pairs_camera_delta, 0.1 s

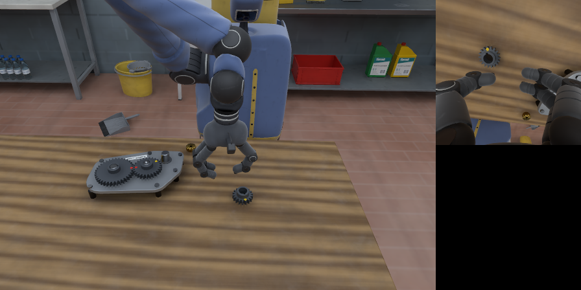R 18 76 889, -1 79 61, -100 5 -8, 45, tips 0 -35 159, 15 33 161, -15 33 160. Base. Camera 1546, 0 -79 -61

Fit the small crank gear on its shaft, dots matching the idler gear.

position x=+39 y=+19 z=+1 rotation rx=-0.5 ry=-7.8 rz=-7.3 thumb thumb_x=+0 thumb_y=+0 thumb_z=+0 index index_x=+0 index_y=+0 index_z=+0 middle middle_x=+0 middle_y=+0 middle_z=+0 | base forward=+0 left=+0 turn_left=+0.0
